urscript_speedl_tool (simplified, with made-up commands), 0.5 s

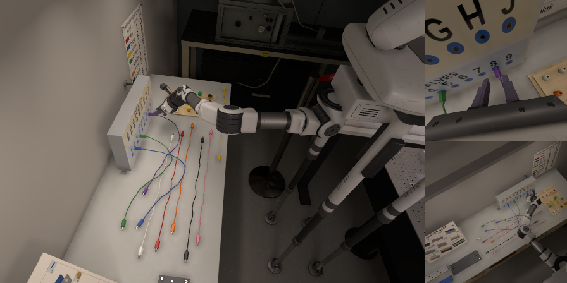R -211 864 973, -67 71 20, 30 1 95, 28. Base. Camera 1760, 6 74 67, 100 -9 0

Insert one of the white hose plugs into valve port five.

speedl(in_tool([-0.041, -0.031, -0.044, -0.48, 0.00, 0.49]), a=5)
rq_move(189)
set_base([0.000, 0.000, 0.000])
